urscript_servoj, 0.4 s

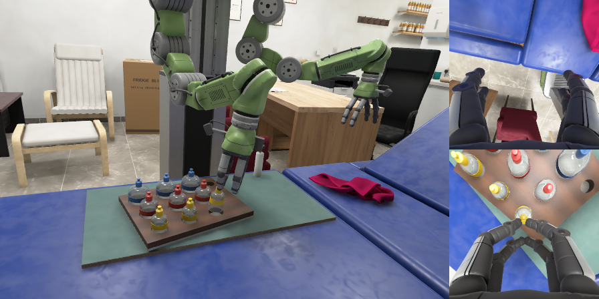R joints -2 0 40 69 112 146 -14, 505 -219 811, -5 -14 -99, -70 71 -7, 3, tips 19 -10 147, 18 10 146, -18 7 146, -18 -5 146. L joints 43 -20 79 54 60 -148 108, 376 469 886, 0 0 -100, 0 -100 0, 126, tips 18 74 147, 18 -74 147, -18 -74 147, -18 74 147. Torso joints 681. Base. Camera 1025 -590 1134, -78 53 -34, 53 84 7
servoj([-0.0306, -0.0021, 0.7069, 1.2029, 1.9627, 2.5563, -0.2526]) # right
rq_move(248) # right
set_thumb([0.019, -0.010, 0.147]) # right
set_index([0.018, 0.010, 0.146]) # right
set_middle([-0.018, 0.007, 0.146]) # right
set_ring([-0.018, -0.005, 0.146]) # right
servoj([0.7444, -0.3529, 1.3816, 0.9416, 1.0548, -2.5890, 1.8808]) # left
rq_move(0) # left
set_thumb([0.018, 0.074, 0.147]) # left
set_index([0.018, -0.074, 0.147]) # left
set_middle([-0.018, -0.074, 0.147]) # left
set_ring([-0.018, 0.074, 0.147]) # left
set_torso([0.681])
set_base([0.000, 0.000, 0.0000])

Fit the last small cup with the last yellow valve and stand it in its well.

servoj([-0.0362, 0.0126, 0.6664, 1.2098, 1.9903, 2.5228, -0.2089]) # right
rq_move(255) # right
set_thumb([0.019, -0.003, 0.144]) # right
set_index([0.018, 0.001, 0.142]) # right
set_middle([-0.018, -0.002, 0.143]) # right
set_ring([-0.018, 0.003, 0.143]) # right
set_base([0.000, 0.000, 0.0002])
